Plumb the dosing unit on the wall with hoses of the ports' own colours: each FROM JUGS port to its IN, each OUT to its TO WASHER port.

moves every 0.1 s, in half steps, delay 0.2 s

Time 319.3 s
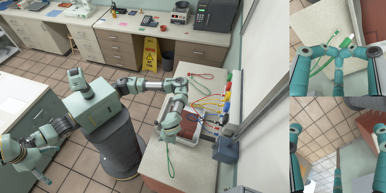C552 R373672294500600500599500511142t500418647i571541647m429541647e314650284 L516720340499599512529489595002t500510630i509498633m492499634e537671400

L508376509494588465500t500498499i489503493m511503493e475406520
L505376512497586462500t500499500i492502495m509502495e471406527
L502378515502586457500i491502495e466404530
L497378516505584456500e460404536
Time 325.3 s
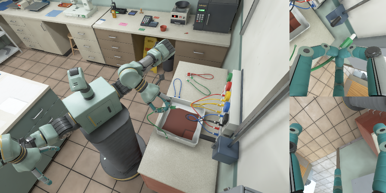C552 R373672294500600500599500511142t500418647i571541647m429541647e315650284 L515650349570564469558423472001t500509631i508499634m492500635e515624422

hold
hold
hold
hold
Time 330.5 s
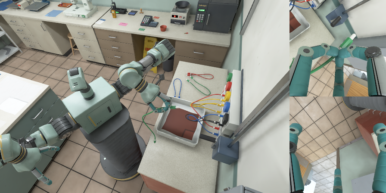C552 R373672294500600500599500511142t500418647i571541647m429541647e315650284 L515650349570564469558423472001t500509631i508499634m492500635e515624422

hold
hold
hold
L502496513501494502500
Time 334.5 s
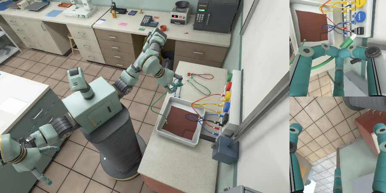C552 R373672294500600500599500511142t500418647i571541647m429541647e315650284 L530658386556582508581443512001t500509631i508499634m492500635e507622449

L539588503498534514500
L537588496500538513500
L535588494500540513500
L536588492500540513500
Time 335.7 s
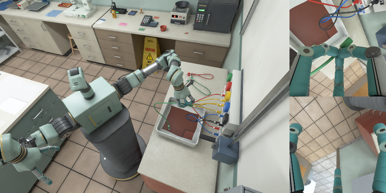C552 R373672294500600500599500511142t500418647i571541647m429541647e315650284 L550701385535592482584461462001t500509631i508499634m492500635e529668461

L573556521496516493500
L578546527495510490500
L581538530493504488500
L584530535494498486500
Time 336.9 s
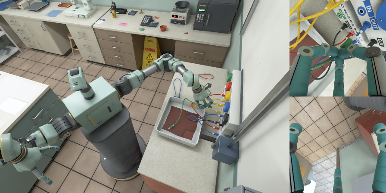C552 R373672294500600500599500511142t500418647i571541647m429541647e315650284 L586723396547584474574446460001t500509631i508499634m492500635e525684472

L545580503497494495500
L535586500
L530588496
L524588497499498498500e517504472
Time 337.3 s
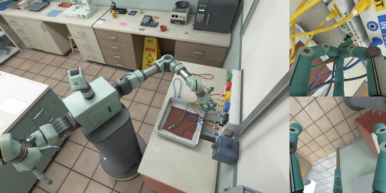C552 R374672294500600500599500511142t500418647i571541647m429541647e315650284 L597736397552582475574442465001t500509631i508499634m492500635e526686470

L520584497e517504472
L515568498e516502475
L509550498e512504481
Le508504488
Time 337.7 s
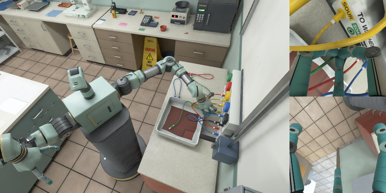C552 R374672294500600500599500511142t500418647i571541647m429541647e315650284 L601751396553581475573441466001t500509631i508499634m492500635e528687467

L500510500
hold
hold
hold
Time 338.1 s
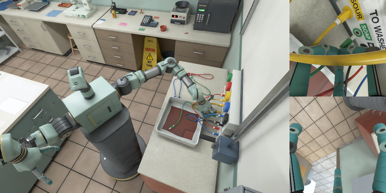C552 R373672294500600500599500511142t500418647i571541647m429541647e315650284 L602756396553581475573441466001t500509631i508499634m492500635e529687464

hold
hold
L496498499
hold
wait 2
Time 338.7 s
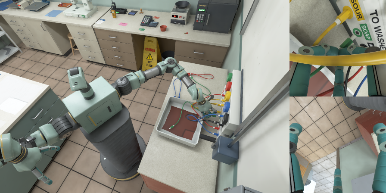C552 R374672294500600500599500511142t500418647i571541647m429541647e315650284 L602756396553581475573441466001t500509631i508499634m492500635e529687464

L500498500501504502500
L504498501503510505500
L506498500504512507500
L506496500504514507500
L504496499
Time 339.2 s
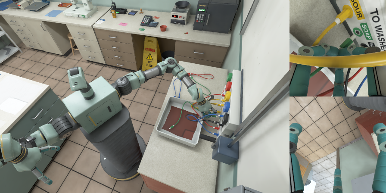C552 R373672294500600500599500511142t500418647i571541647m429541647e315650284 L602756396552582475573442464001t500509631i508499634m492500635e530687464

hold
hold
hold
hold
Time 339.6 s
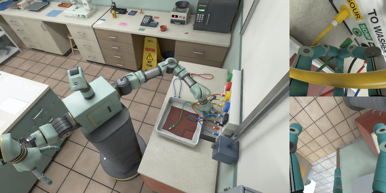C552 R374672294500600500599500511142t500418647i571541647m429541647e315650284 L603756396547584473573446459001t500509631i508499634m492500635e530687463

L502496501
L504496499
L509496498
L509496496
L511496497
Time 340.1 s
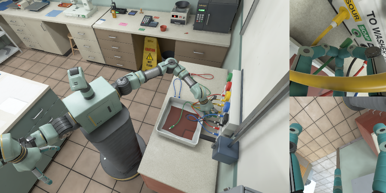C552 R373672294500600500599500511142t500418647i571541647m429541647e315650284 L604756396547584473573446459001t500509631i508499634m492500635e531687462

L511496497
L509496496
L508494494
L508494494
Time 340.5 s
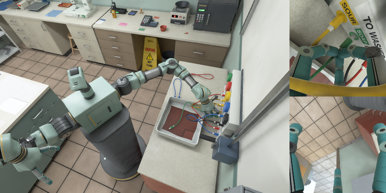C552 R373672294500600500599500511142t500418647i571541647m429541647e315650284 L606756395547584473573445459001t500509631i508498634m492500635e531687461

L508494494
Li485506488
hold
hold
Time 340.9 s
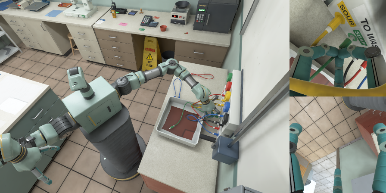C552 R373672294500600500599500511142t500418647i571541647m429541647e315650284 L607755395548584473573445459001t500508631i508498634m492499635e532687460

hold
hold
L503496497
hold
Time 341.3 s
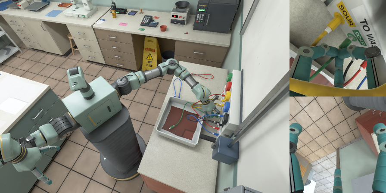C552 R373672294500600500599500511142t500418647i571541647m429541647e315650284 L607755395548584473573445459001t500508631i508498634m492499635e532687459

hold
L506496495498502493500
L510496493492502483500
L515498492489500472500
L517498491487500467500
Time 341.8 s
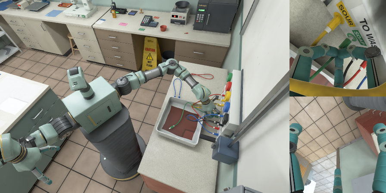C552 R373672294500600500599500511142t500418647i571541647m429541647e315650284 L607755395548583473573445459001t500508631i508498634m492499635e532687459

L516498488486500469500
L518496487488502476500m517507488
L523496484492502483500
L528494483
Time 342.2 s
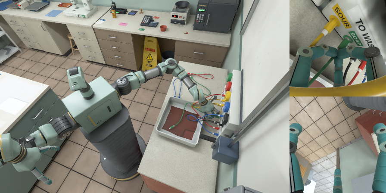C552 R373672294500600500599500511142t500418647i571541647m429541647e315650284 L608755394560573469563432462001t500507630i508496634m491497634e530688463

L528496483
L527496485t500497498
hold
hold
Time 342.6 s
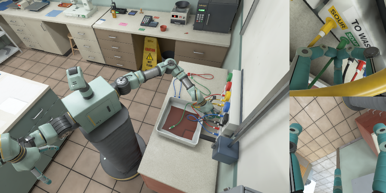C552 R372672294501600500599499511142t500418647i571541647m429541647e315650284 L610755393565569467559427464001t500506630i508495634m492496634e530689462

L517494491
L512494493
L505496497
L496496501
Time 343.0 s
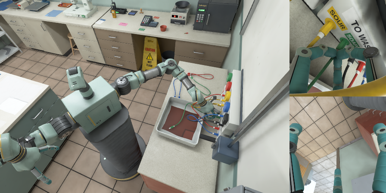C552 R372672294501600500599499511142t500418647i571541647m429541647e315650284 L610755393565569467559427464001t500506629i508494634m492495634e531689462

L490496505
L490496505
hold
hold
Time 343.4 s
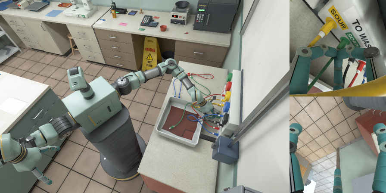C552 R374672294500600500599500511142t500418647i571541647m429541647e315650284 L610755393565568466558427464001t500507630i508496634m492497634e530689464

hold
hold
Lt500496497i486506490m515505490
Li485506490m516506489
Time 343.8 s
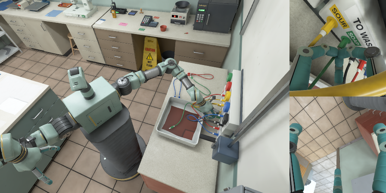C552 R374672294500600500599500511142t500418647i571541647m429541647e315650284 L609755393565568466558427464001t500508631i508498634m492499635e529689465

Lt500495496i485507489m517506488
Lt500497497i487505490m514505489
L500496500t500503499i496500494m505499494
Lt500510501i506494497m494493497
Lt500512501i510492498m490491498
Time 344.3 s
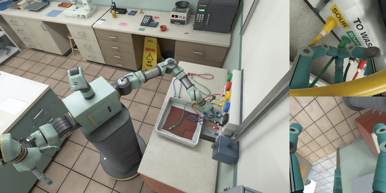C552 R374672294500600500599500511142t500418647i571541647m429541647e315650284 L609755393565568466558427464001t500508631i508498635m492499635e529689465

Lt500509502i511492500m489490500
Li510492501m493495501
Li508493501m498498500
hold
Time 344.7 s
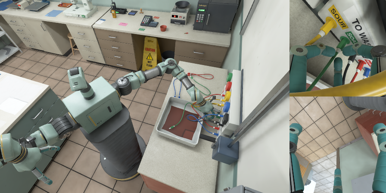C552 R374672294500600500599500511142t500418647i571541647m429541647e315650284 L609755393565568466558427464020t500520632i515493631m484491632e529689464

Li504495502
L499500504
hold
L501500504i502497502
L498496506
L494492507i501498502
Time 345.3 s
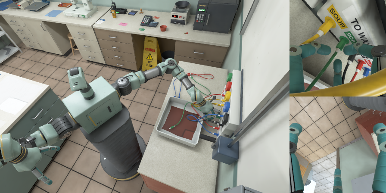C552 R373672294500600500599500511142t500418647i571541647m429541647e315650284 L609755393565568466558427464028t500521633i520488632m482489632e529689464

L489484509
L482476513i501499501
L472462517i501499501
L463448520
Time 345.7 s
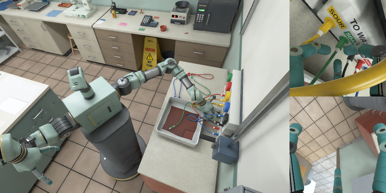C552 R374672294500600500599500511142t500418647i571541647m429541647e315650284 L609754393565568466558427464028t500521633i520488633m482489632e529689465

L453434524i499500500
L445424524i498501499
L431416528i498502499
Re504500499 L415408533i499502499e448516564
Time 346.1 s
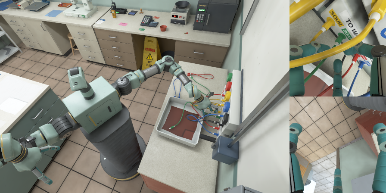C552 R374672294500600500599500511142t500418647i571541647m429541647e315650284 L603746397565568466558427464028t500521633i520487634m482489632e525688471

L410410536i499502499
L415422533
L436444525
L463468514
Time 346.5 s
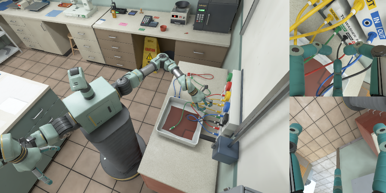C552 R374672294500600500599500511142t500418647i571541647m429541647e315650284 L591732402565568466558426464026t500521633i518490633m482489632e517690481

hold
hold
hold
hold
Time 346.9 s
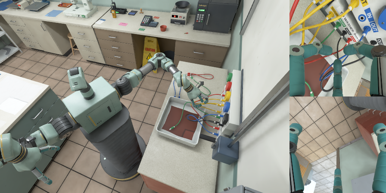C552 R373672294500600500599500511142t500418647i571541647m429541647e315650284 L585727404565568466558427464026t500521633i518490632m482489632e513692486

hold
hold
hold
L496496501
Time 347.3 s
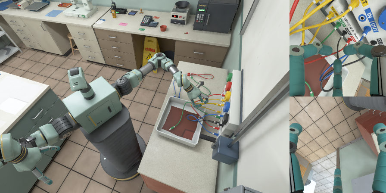C552 R374672294500600500599500511142t500418647i571541647m429541647e315650284 L585727404565568466558427464026t500521633i518490632m482489632e513692486

hold
hold
L498498501
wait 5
L498496501 B497505500
B493513499
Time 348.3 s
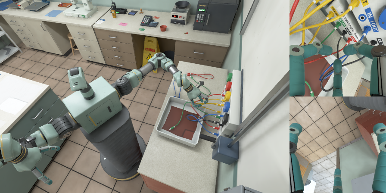C552 R374672294500600500599500511142t500418647i571541647m429541647e315650284 L585727404565568466558427464026t500521633i518490632m482489632e513692486

B487524498
B482534497
Li500499500 B477542497
B473549497
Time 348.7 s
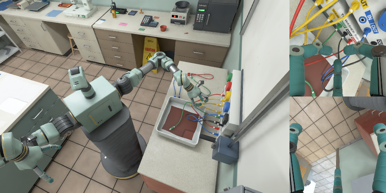C552 R374672297501600501599499511142t500418647i571541647m429541647e316650289 L586726407565568466557427463026t500521633i518490632m482489632e515692491

B470555496
B468559496
B467561495
B467561496
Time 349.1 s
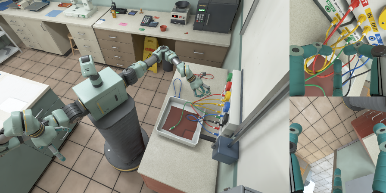C552 R382672320500600500599500510142t500418647i571541647m429541647e323650311 L594727428565568465557427464026t500521633i518489633m482489632e523692511

B467560496
B469557496
B471553496
B475547497
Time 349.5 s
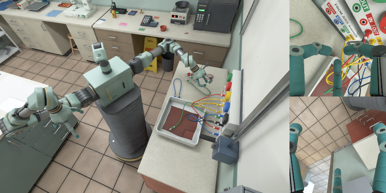C552 R391672348500600500600500509142t500418647i571541647m429541647e332650339 L605727452564568464557427463026t500521633i518489633m482489632e535692536

B478540497
B483531497
B488521498
B494511500
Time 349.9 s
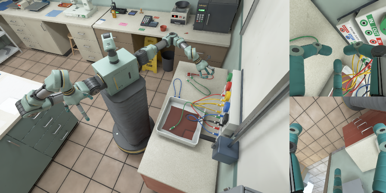C552 R399671370500600500600500508142t500418647i571541647m429541647e339650361 L614727472564568464557427462026t500521633i518489633m482489632e544692556

hold
hold
hold
hold
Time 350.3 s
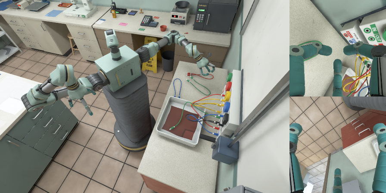C552 R401672376500600500600500507142t500418647i571541647m429541647e341651367 L616727478564568463556427462026t500521633i518489633m482489632e547692562

hold
hold
hold
hold
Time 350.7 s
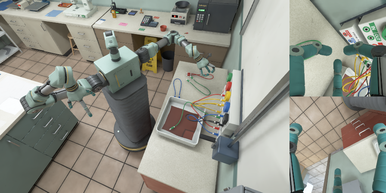C552 R400672375500600500600500508142t500418647i571541647m429541647e342650367 L615727477564568464556427462026t500521633i518489633m482489632e547692562

hold
L490488497494494505500
L482480497488488511500
L470464495475476522500
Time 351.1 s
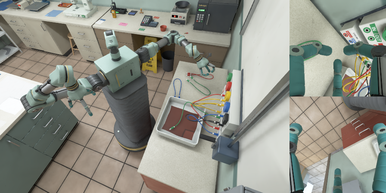C552 R401672375500600500600500507142t500418647i571541647m429541647e342650367 L616727477564568463556427462026t500521633i518489633m482489632e547692562

L458450494463464533500
L448438491453450547500
L441430489446440555500
L436434485442432562500
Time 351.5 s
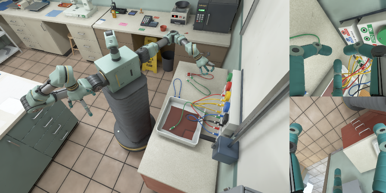C552 R401672375500600500600500507142t500418647i571541647m429541647e342650367 L612723476561570463567429477026t500521633i518489633m482489632e547691562

L432442484442428564500
L428456483445426565500
L422470483449426566500
L418482482451424567500
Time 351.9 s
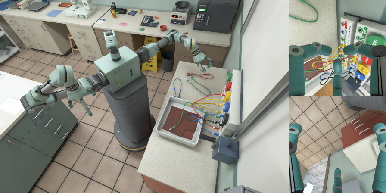C552 R401672375500600500600500507142t500418647i571541647m429541647e342650367 L602713474551576460586454523026t500521633i518489633m482489632e548690561

L414490481454422570500
L412494480459420569500e509496492
L412496480461418570500e509496490
L412496480465418571500e512496489
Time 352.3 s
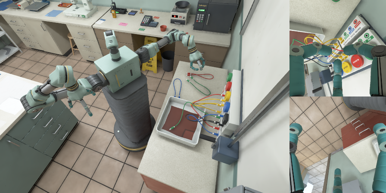C552 R401672375500600500600500507142t500418647i571541647m429541647e342650367 L589710471540581457576497565026t500521633i518489633m482489632e549688560

L414498481468418572500e512492487
L420504483474418574500e512494487
L427514485478418575500
L439530486482416576500
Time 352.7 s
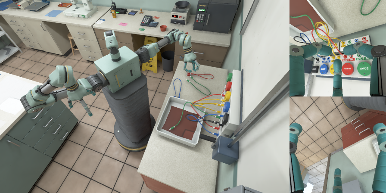C552 R401672375500600500600500507142t500418647i571541647m429541647e342650367 L575710467528585455534535587026t500521633i518489633m482489632e550687558

L453546490484414575500
L467564492487414573500
L476576497489412572500
L484584499492412571500
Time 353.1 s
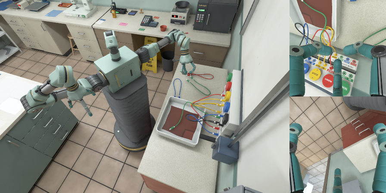C552 R401672375500600500600500507142t500418647i571541647m429541647e342650367 L565713465515588454483548586026t500521633i518489633m482489632e551687557

L485586500496410570500
L486586498501412569500
L486586498504412570500
R498498501 L486588498506414571500
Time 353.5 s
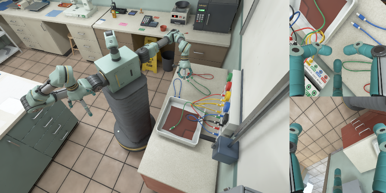C552 R401672375500600500600500507142t500418647i571541647m429541647e342650367 L561727464500588453424531557026t500521633i518489633m482489632e549688560

L486588498510414572500
L488588499515414571500
L486586498518416572500
L486586498521416571500
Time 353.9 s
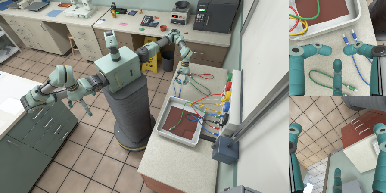C552 R401672375500600500600500507142t500418647i571541647m429541647e342650367 L559741463488587453401494513026t500521633i518489633m482489632e549688560

L486586498523418569500
L488586499525424564500
L490582499524434555500
L492572500519450543500
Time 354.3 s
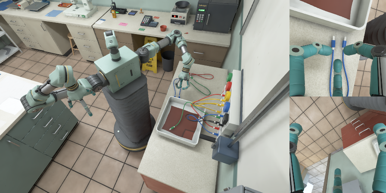C552 R401672375500600500600500507142t500418647i571541647m429541647e342650367 L556756463475585453416457466026t500521633i518489633m482489632e552688556

L496560501514466529500
L496544501509480517500
L498528501505490510500
L498514501
